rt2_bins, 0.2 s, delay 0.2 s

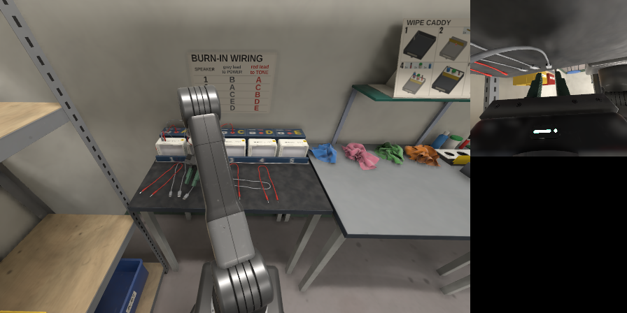R 456 232 45, -74 27 -62, -34 -94 0, 26. Base. Head 3 38. Camera -81 5 623, 79 4 -62, 5 -100 0

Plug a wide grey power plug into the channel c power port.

0 120 131 119 128 128 128 195 128 128 128 128 128
